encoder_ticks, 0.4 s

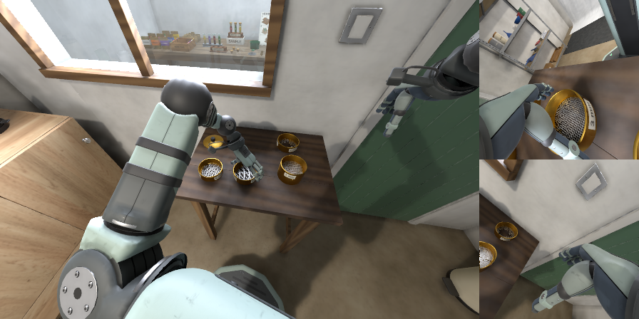R joints 161 13 33 88 43 -35 -18, 551 -157 329, 0 0 -100, 100 0 0, 81, tips 13 -10 103, 18 89 104, 3 90 105, -11 90 102. L joints 123 1 -21 85 -68 -37 -75, 478 163 35, 0 0 -100, 26 97 0, 81, tips 13 26 94, 17 -105 94, 3 -106 95, -11 -105 92. Torso joints 629. Camera 126 31 558, 59 26 -77, 40 -92 0
3882,2197,2422,3044,2534,1650,1846,81,13,-10,103,18,89,104,3,90,105,-11,90,102,3447,2060,1814,3018,1276,1629,1196,81,13,26,94,17,-105,94,3,-106,95,-11,-105,92,629

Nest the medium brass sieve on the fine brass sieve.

3882,2197,2422,3044,2535,1650,1846,81,13,-10,103,18,89,104,3,90,105,-11,90,102,3441,2060,1814,3015,1279,1633,1192,81,13,27,94,17,-105,95,3,-105,95,-11,-105,93,629
